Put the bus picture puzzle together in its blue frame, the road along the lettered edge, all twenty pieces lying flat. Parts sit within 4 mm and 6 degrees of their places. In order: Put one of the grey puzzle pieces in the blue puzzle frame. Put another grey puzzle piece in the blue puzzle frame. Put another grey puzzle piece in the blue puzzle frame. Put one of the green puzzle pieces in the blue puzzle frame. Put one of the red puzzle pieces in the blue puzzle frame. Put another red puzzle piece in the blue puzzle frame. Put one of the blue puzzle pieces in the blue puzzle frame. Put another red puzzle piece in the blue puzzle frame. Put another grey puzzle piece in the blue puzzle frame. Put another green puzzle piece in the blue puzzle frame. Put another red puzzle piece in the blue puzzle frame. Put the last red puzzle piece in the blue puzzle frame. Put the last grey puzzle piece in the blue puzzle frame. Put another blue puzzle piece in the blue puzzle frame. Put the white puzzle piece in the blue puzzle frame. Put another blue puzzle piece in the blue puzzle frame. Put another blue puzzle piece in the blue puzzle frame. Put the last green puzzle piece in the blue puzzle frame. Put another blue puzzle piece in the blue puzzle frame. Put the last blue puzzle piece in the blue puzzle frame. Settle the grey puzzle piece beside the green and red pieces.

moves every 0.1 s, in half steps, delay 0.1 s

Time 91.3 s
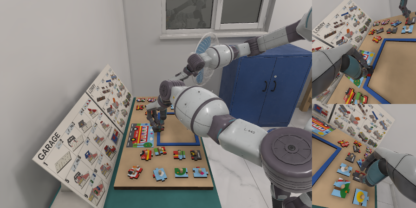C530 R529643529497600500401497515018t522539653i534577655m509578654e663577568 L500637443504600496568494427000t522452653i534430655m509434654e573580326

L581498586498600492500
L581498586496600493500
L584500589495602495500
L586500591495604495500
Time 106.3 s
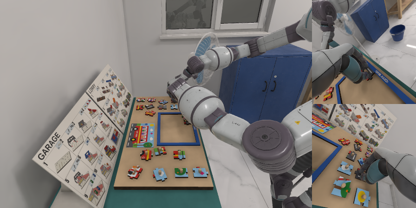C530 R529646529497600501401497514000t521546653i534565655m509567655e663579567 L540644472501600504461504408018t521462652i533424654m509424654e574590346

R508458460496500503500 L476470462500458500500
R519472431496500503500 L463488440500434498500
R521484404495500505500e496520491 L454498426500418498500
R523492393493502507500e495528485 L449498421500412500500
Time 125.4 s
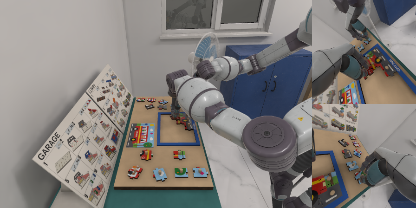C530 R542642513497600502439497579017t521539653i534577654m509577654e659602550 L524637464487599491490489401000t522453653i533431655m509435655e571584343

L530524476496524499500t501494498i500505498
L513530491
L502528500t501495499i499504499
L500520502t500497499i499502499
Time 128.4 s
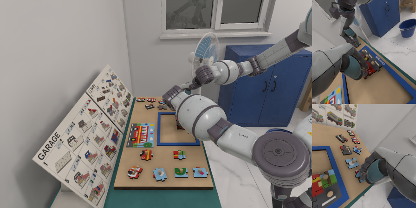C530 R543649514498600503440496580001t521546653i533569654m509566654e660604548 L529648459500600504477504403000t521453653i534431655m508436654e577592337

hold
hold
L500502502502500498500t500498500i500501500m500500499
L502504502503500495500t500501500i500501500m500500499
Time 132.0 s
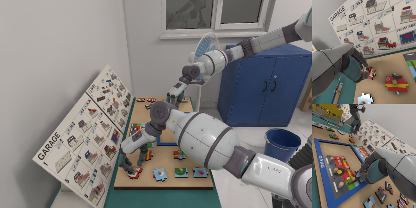C530 R522645487482597484425475439000t521547653i534568654m509566654e649578563 L474642384496600499593504535017t522461653i534423655m510423654e588596316

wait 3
R498504500500502500500 L502508502
R498508500500504498500 L502514502500502500500t500499500i500502500m500501500
R500508500 L502522500t500496500i500505500m500504500
R500506500t501505498m500499499 L500524498t500496500
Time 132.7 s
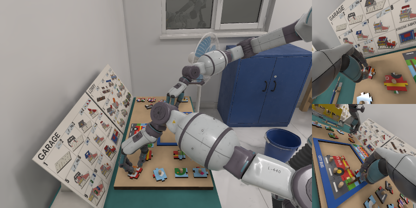C530 R522646487482597484424476440000t521547653i534568654m509566654e649579563 L475643385496600499594504535017t522461653i534424655m510423654e589597316

R505504503 L500522500t500496500i500505500m500504500
R507502505 L500516500t499496500i500505500m500504500
R505500505 Lt499496500i500505500m500504500
R502502502502500498500t500504499m499499500 L502502500t500496500i500506500m500504500
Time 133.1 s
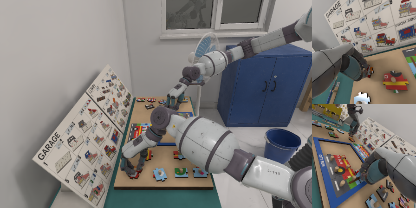C530 R523647487482597484423476441000t522547653i534568654m509567654e650579563 L474647384496600499594504534006t522456653i534430655m510428654e590598317

R498506498507500493500t500503499 Lt500501500i500503500m499500500
R493508495512500487500t500502500m500499500 Lt500497499i499501499m499501499
R490508492517500482500i499498499m500498499 Lt501494498i499501499m499502499
R490508490520500480500 Lt501496499i499500499m500501500
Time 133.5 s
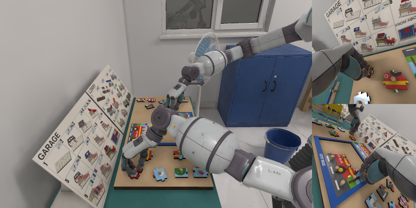C530 R522648487487598488422482440000t522547653i534569655m509567654e647579562 L475648384496600499594504534002t521455653i534434655m509430654e590598317

R493504493516500487500t500503499 Li499502499m500502500
Rt500504499
Ri499497500 Lt500497499
R500498500
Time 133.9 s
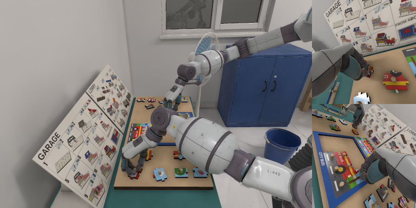C530 R521650486496600498421496438000t521547653i534569654m509566654e640578559 L474648384496600499594504534001t521453653i533433654m509431654e590598317

Ri499497499
Rm500499500
Rt501503499i500498499
hold
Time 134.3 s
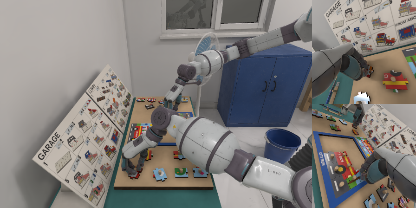C530 R521649486496600498421496438000t521547653i534569655m509567654e640578559 L475648384496600499594504534001t521453653i533433654m509431654e590598317

Rt500502499
R502500502t500501500i499499500 L500490500
R505502503500500498500t499500500i499500500m500501500 L500478500t500496499
Rt500499500i500501500 L501462504500504500500e492484489
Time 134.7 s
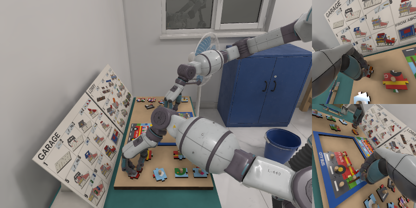C530 R522649486496600498421496438001t521547653i534569655m509567654e640578559 L475647384496600499594504534001t521453653i533433654m509431654e590598317

Rt500499500i500501500m500501500 L507454513500512500500m500502499e491480486
Rt500498500i500501500m500501500 L518458537502534498500e496480478
Rt500497500i499503500m500503500 L532470565501558494500e497482476
R500498500t500493500i500507499m500510499 L545486591500582492500e496480478
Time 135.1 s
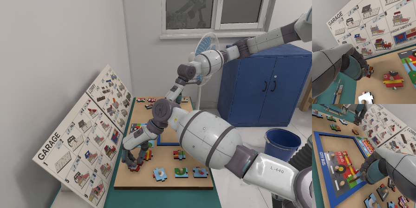C530 R522649487497600498421496438004t521546653i534571655m509568655e640578559 L476638388496600500597504523001t521453653i533433654m509431654e588595314

R500494500t500495500i499507499m500511500 L553494608500598492500e487476486
R498484500t500496500 L554498614500604492500
R500478500i500501500m500501500 L554500615500606490500t499496499
R493466506i501498500m500498500 L554500615500604490500
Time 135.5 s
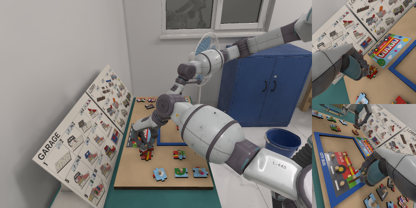C530 R522648487497600498421496438018t521540653i533579654m509579654e640577560 L487637409501600498591498458001t521453653i533433654m509431654e586590312

R484462513e491478506 L554498614498602492500
R462472532e479480498 L557500617496604493500
R437486554500502500500e467488488 L557498619494606493500
R418496568 L557500619495606495500
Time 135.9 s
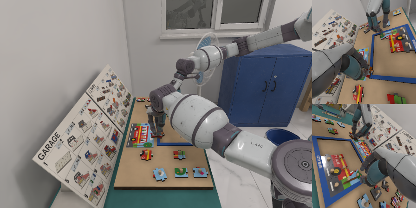C530 R518641490497600498421496438017t521539653i534577654m509577654e638574560 L499637433502600492537492407001t521453653i533433654m509431654e576585325

R409500576500502498500 L557502619495606497500
R406500578 L557498619494604499500
R409504576502504500500 L558498615494602499500
R427510562 L550504596494586501500
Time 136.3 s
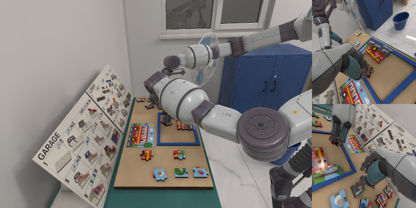C530 R502641503498600497421497439017t521539653i534577654m509577654e627574554 L510637454496599488471487405001t521453653i533433654m509431654e568580352

R446510546 L537510572496564501500
R471510526 L522520538496536501500
R487508509 L511526514498514500500
L502526502
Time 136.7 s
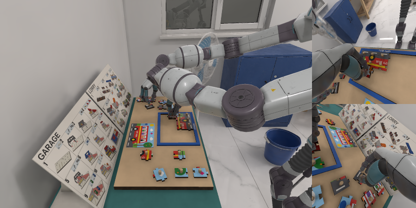C530 R488643516499600497420497440017t521539653i534577654m509577654e618574546 L519639473487599489424483437001t520453653i533433654m509431654e567576375

L500518500
L500510500
hold
L500500502
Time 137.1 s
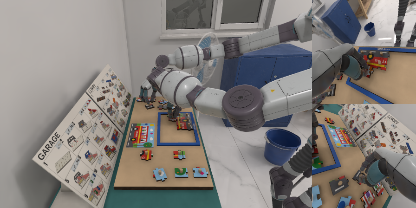C530 R487644516498600498420497441017t521539653i534577654m509577654e618574546 L519644473487599489423483438001t520453653i533433654m509431654e568577377

R500500500 Lm500503499
hold
hold
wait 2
Li500502500
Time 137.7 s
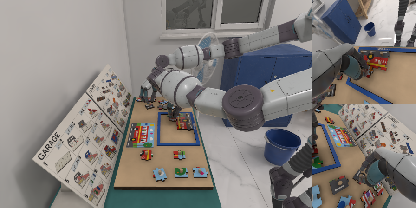C530 R487644516498600498420497441017t521539653i534577654m509577654e618574546 L519644473487599489424483438000t520453653i533433654m509431654e568577377

Lt500497499i500501500m500502499
hold
hold
R500506500 L500504500500498500500
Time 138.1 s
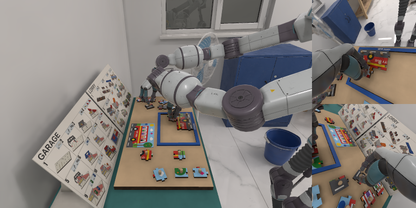C530 R487644516498600498420497441017t521539653i534577654m509577654e618574546 L519644473487599489424483438001t521453653i534433655m509431654e568577377

R500514500498500502500t500501500i500499500m500499500 L500506502498496502500
R500522500t500504500i500496500m500496500 L500508500498496502500
R500524500m500496500 L500506500
R500518500t500504500i500496500m500495500e497500496 L504504501
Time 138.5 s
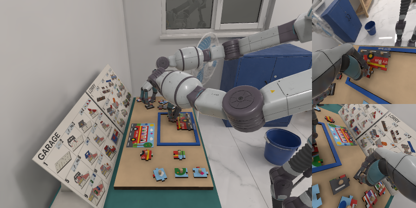C530 R487647516497600498420496441013t521541653i534574654m509575654e618576545 L519645473486598488425482436001t521453653i534433655m509431654e568578377

R500514500t500504500i500496500m500495500e498498498 L507502505
R498506502i500496500m500495500 L505502505502500500500
Rt500504500i500495500m500495500 L503506504504500497500
Rt500504500i500495500m500495500 L498506498507500493500
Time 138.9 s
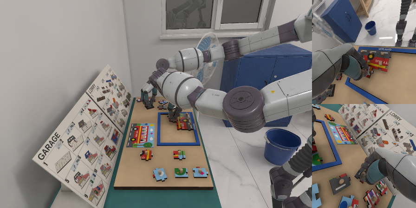C530 R487650516497600498420496441003t521545653i534570655m509569654e617576544 L520645474487598489425483436001t521454653i534434655m509432654e568578377

Rt500501500i499500500m500500499 L493506495512500487500
Rt500504499i499499499m500499499 L490510492517500482500t500495499i500501500
Rt501505498m500499499 L490512492518500480500t500494499m500502499
R500500500t501506498i499496499m500497499 L493508495513500485500i500502499
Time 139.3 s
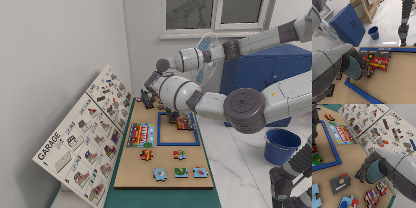C530 R487649516497600498420496441001t521547653i534569655m509568654e617576544 L519647473497600498424497435001t521454653i534433655m509431654e569580377

Li499503499
Rm500497499 L500500500
Rt500503499i500498499m500498499
hold
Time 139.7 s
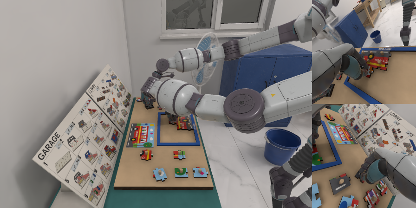C530 R487649516497600498420496441000t522547653i534568655m509567654e618576545 L519648473502600502424503435000t521453653i534434655m509431654e570581378

hold
L502502502t500496499i500502499
Lt500499500i500501500m500501500
L502502502t500501500i500499500m500499500
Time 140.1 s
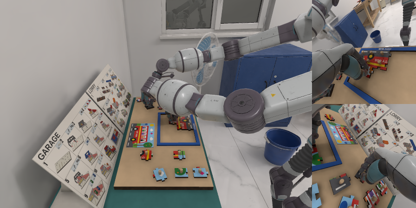C530 R487649516497600498420496441000t521547653i534568654m509567654e618576544 L519648473501600502424503435000t521454653i534434655m509432654e570581378

Rt500504499 L502502502
Ri499497499 Li500498500m500498500
Lt500500499i500498500m500498500
L500498500t500502499i500496500m500497500
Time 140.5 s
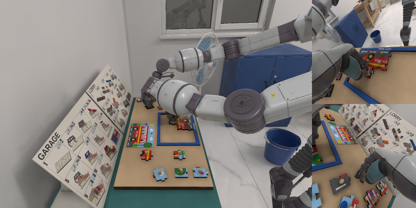C530 R487650516497600498420496441000t521547653i534568654m509567654e618576544 L519648473501600502424503435004t521456654i534432655m509430654e570581378

R500498500 L500494500t500506499i500492500m500494500
R500488500 L500484500t501507500i500492500m500494500e492490491
R502476500 L500476498500498500500t501504500
R504462497500498500500 L500466490500492500500t500500501
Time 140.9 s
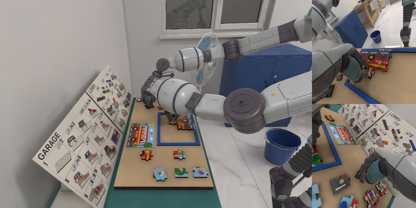C530 R487648516497600498420496441000t521547653i534568654m509567654e618576545 L519646473501600502424502435018t521462653i534424655m509424654e569581377

R508454490500494500500 L502464479500482500500t500499500
R526458466500484502500 L502474449500456500500t500499500
R547470441501472506500 L502488418500430498500
R567488419501462506500 L503498395502414498500
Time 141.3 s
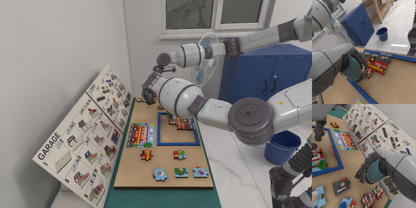C530 R491640512496600498425495434000t521547653i534568654m509567654e620573548 L519640466500600501441501419018t521461653i534423655m509423654e569582364

R575492405500456508500t501506498m500498499e531508520 L504496391502406500500e556540313
R579498406499456506500 L507498392502406502500e565526328
R576500411499456506500 L506500399502410502500
R572502414497456507500 L504502401504412499500
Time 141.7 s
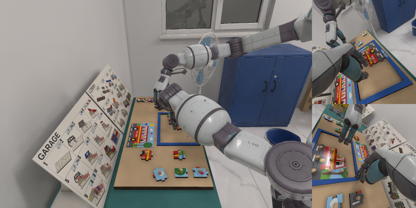C530 R506638492490599497449493415000t522547653i534568654m509567654e627575553 L520639443499600502504502400018t521461653i534423655m509423654e579591327

R574506411495458505500 L504504401502412500500
R573504409495456505500 L504504399500412502500
R577500407495454505500 L503500395500408502500
R578502404495454505500e498516490 L504500391500404502500
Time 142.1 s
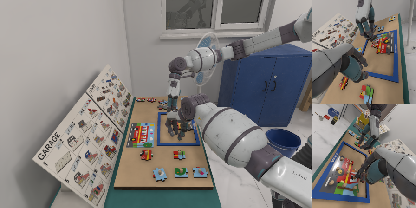C530 R521638473486599492478489403000t522547653i534568654m509567654e631579553 L520639422498600503564503423018t521461653i534423655m509423654e594595304

R580502402495452505500 L504500389498402502500
R575504407495454505500 L502502389496400503500
R560510424495464503500 L500506388496398503500
R542518446496474501500 L501510394496406501500
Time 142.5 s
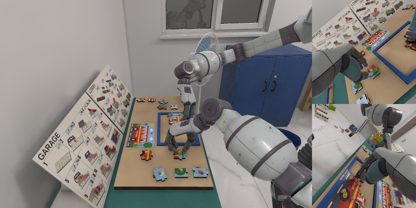C530 R538638453485598484511486402000t522547653i534568654m509567654e630582550 L521639399497600503599504484018t521461653i534423655m509423654e609602296

R523526471t500504499 L503512416496424501500
R506530491498494498500t500503500 L502514442496446501500e512520518
R500528500 L500514469494470499500
R500518500m500499500 L500510488
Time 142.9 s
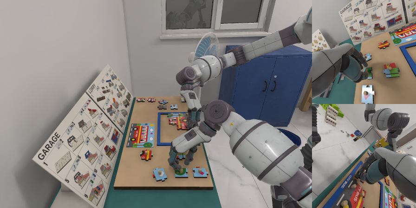C530 R542643448486597482520485403000t521547653i534568654m509567654e630586547 L521641383495600502595504531018t521461653i534423655m509423654e616609298

Rt500504499 L500506498496498499500
hold
hold
hold
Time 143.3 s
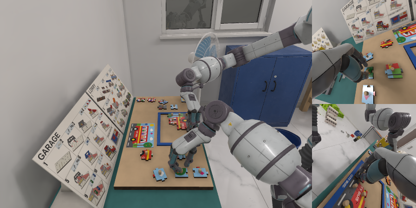C530 R542645448487597481520484403000t521547653i534568654m509567654e630587547 L521642382496600499594504535018t521461653i534423655m509423654e616609299

hold
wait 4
R500504500500506502500 L500508500
R498508498500512502500 L502514502t500499500i500502500m500501500
R500510500 L502522502t500495500i500505500m500504500
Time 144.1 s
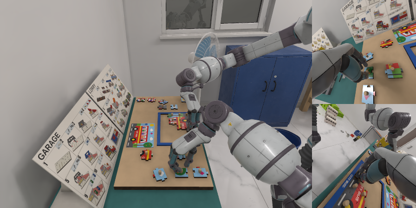C530 R542646448486597482519484403000t521547653i534568654m509567654e630587547 L521643382496600499594504535018t521461653i534423655m509423654e616610299

R500506500 L500522502i500506500
R503502504 L500520500t500496500i500506500m500504500
R505502505 L500514500t500496500i500506500m500504500
R505502505 L500508498t500496500i500506500m500504500
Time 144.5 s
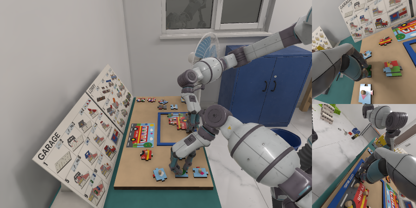C530 R542647448485597482515484402000t521547653i534568654m509567655e632588547 L521647382496600499594504535008t522456653i534429655m509427654e617611299

R503504504502500498500 Lt500496500i500505499m500505500
R498506498507500493500t501504498m500497499 Lt500499500i500502499m500500499
R494508493512500487500t501505498e464486485 Lt500496498i499502499m500501499
R492510489517500482500i499496499 Lt500494498i499502499m500501499
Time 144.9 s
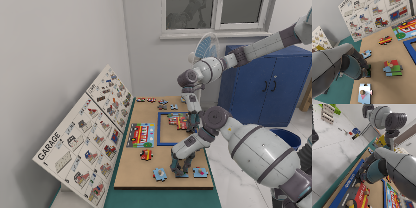C530 R542647449487598484515486402000t521548653i534568654m509567655e631588547 L521648382496600499594504535001t522454654i534434655m509430655e618611299

R490510490520500480500i499497499 Li499503499m500503499
R493506493515500485500t500503499i499497499
Rt500503499
Rt500504499
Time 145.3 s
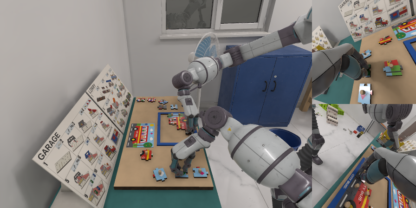C530 R541649447499600495514496401000t522548653i534569655m509566654e622584542 L521648382496600499594504535000t521453653i534434654m509430654e618611299

Rt500505499i499496499 L500500502
hold
hold
hold
R500500500
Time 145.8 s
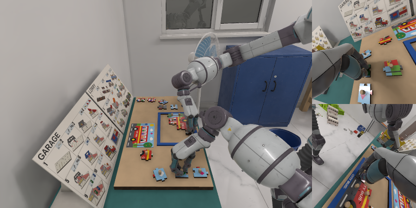C530 R541649447500600496514496401000t522548653i534569655m509566654e621584542 L521648382496600499594504535000t521453653i534434654m509430654e618611299

R500494500498500500500
R500488502495500505500
R503486504491500508500
R505488505486500513500
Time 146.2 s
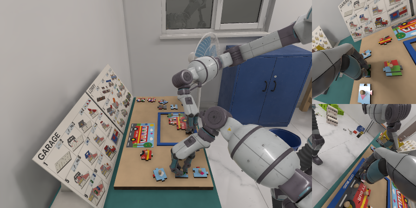C530 R541647448497600494514494401000t522548653i534569655m509566654e622584543 L521648382496600499594504535000t521453653i534434654m509430654e618611299

R506492507485500515500
R506498507484500513500
R503500504486500511500
R502502502
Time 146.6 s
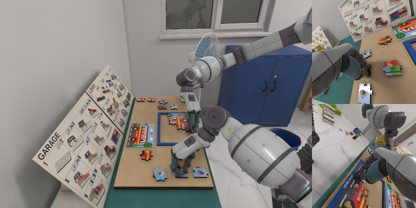C530 R542646448488598484515485402000t522548653i534569655m509566654e629586547 L521648382496600499594504535000t521453653i534434654m509430654e618611299

R500502500496500503500
hold
hold
hold
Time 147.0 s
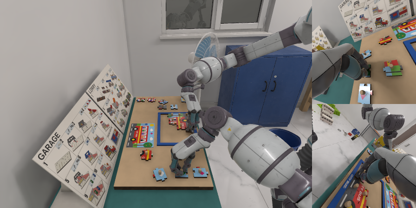C530 R542646448486597481515483403000t522548653i534569655m509566654e632588548 L521648382496600499594504535000t521453653i534434654m509430654e618611299

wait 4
R500500500502498498500
R500502498502496498500
R500504498502496498500
R500506500
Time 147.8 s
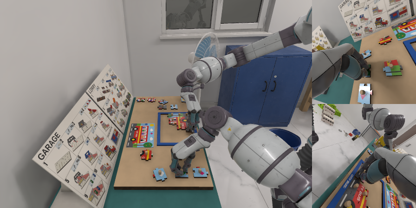C530 R542646448487597481517484403000t522548653i534569655m509566654e631587547 L521648382496600499594504535000t521453653i534434654m509430654e618611299

R503504504
R506502507
R506502507
R503504504502500498500
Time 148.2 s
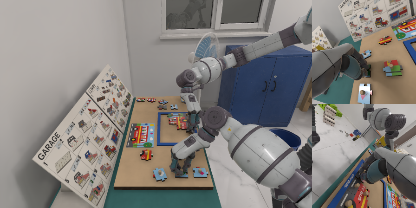C530 R542647449488598482517484403000t522548653i534568655m509566654e631587547 L521648382496600499594504535000t521453653i534434654m509430654e618611299

R497506496507500493500
R494508493512500487500m500497499
R492510489517500482500
R490510490520500480500
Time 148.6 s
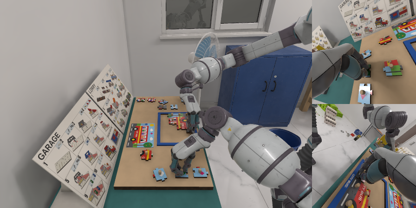C530 R542648448492599486517487402000t521548653i534568655m509566654e628587545 L521648382496600499594504535000t521453653i534434654m509430654e618611299

R494506493514500487500
R498500498505500495500 Lt502495499i500502500
R500500502502500500500
hold
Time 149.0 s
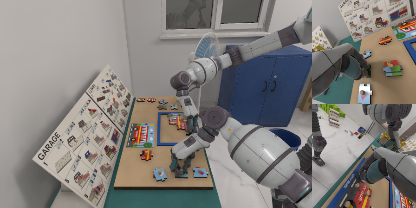C530 R541649447502600495516495401000t521548653i534568655m509566654e621585541 L521648382496600499594504535000t521453653i534434655m509430654e618611299

Lt501495498i499503499m500504499
hold
hold
R502500502t500504499i499497499m500499499
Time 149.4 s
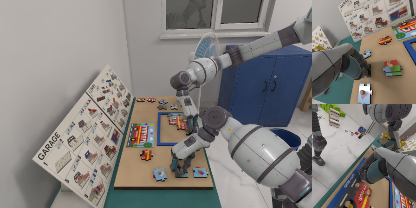C530 R541649448502600495516495401000t521548653i534568655m509566654e621585541 L521648382496600499594504535000t522453653i534435655m509431654e618611299

R503502504500500498500t500499499i499502499m500504499
Rt500493500i500507500m500509500
R500502502t500491501i500508500m500510501
Rt500491501i500506500m500509501
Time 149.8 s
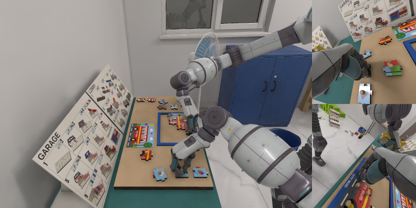C530 R541649448503600495516495401003t521547652i534572655m509569653e621585541 L521648382496600499594504535000t522453653i534435655m509431654e618611299

Rt500496500
R500498500t500499500i500501500m500501500
R500494500 L500498500
R500484500m500499500e495488505 L500488500
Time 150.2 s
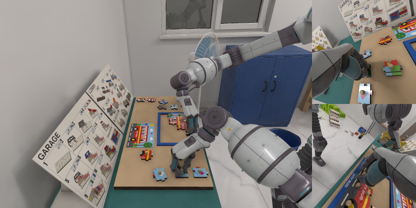C530 R542649448503600495516495401018t521539653i534577655m509578654e621585541 L521648382496600499594504535000t522453653i534435655m509431654e618611299

R500476500 L500476500
R495466507500504500500 L499462504500502500500
R490464520500512500500 L499454515500506498500
R472470551500526500500 L495458546498520498500e466486513
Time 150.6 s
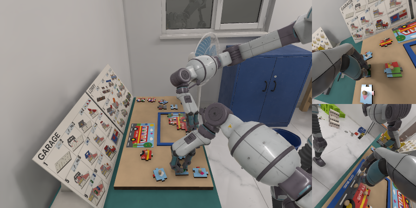C530 R541645449502600495515495401018t521539653i534577655m509577654e620583542 L521643382496600499594504535000t522453653i534435655m509431654e617610299

R455486581500540500500 L492470579495534497500e453486528
R443496601500550500500 L488484609495546495500e446492546
R439500610500556500500 L483494628495554495500e445494558
R437500613500558502500 L483500636493558497500e442492565
